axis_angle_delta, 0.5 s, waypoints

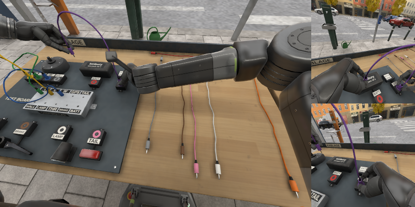R 497 210 54, 3 67 -74, 100 -2 2, 2, tips 15 35 124, 18 60 126, 6 45 63, -10 43 56, -22 41 51. L 549 413 159, -6 -67 -74, -100 8 0, 1, tips 14 -35 124, 16 -58 126, 7 -45 65, -10 -42 58, -21 -40 53. Base. Camera 150 13 417, 56 9 -82, 12 -99 -2

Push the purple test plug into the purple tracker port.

right position: 0.0 0.0 0.0; rotation: -0.02 -1.00 -0.04 0.1; gripper: 0.7; thumb: 0.0 -0.4 0.0; index: -0.1 0.3 0.0; middle: 0.0 -0.1 0.5; ring: 0.0 -0.2 0.3; little: 0.0 -0.1 0.2
left position: -0.1 0.0 0.1; gripper: 0.0; thumb: 0.1 -0.8 -0.2; index: 0.1 0.8 -0.2; middle: 0.0 0.0 0.0; ring: 0.0 0.0 0.0; little: 0.0 0.0 0.0
base: 0.0 0.0 0.0
